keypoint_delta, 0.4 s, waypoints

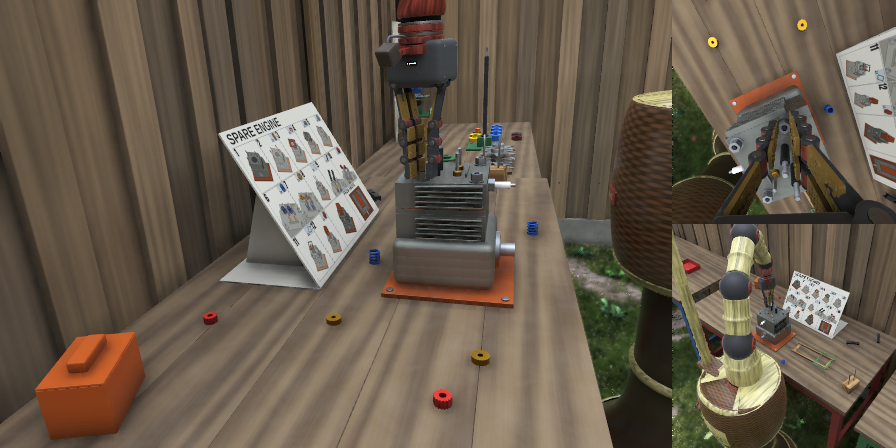R 121 178 761, 0 100 0, -77 0 64, 15. Base. Camera 381, -2 33 94, 100 7 0

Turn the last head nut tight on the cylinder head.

R499499501497500478505500522 B500499500
